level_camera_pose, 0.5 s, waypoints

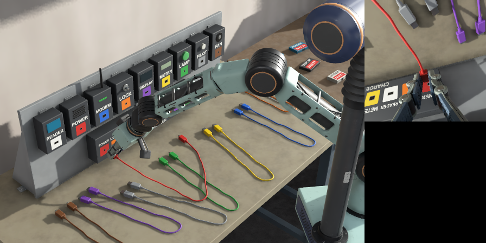R -211 1117 1404, -44 81 39, -67 0 -74, 15. Base. Camera 1209, 0 58 81, 100 0 0
R447779601456581539433500426015 B500500500

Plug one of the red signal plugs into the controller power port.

R446779602457582539432500426000
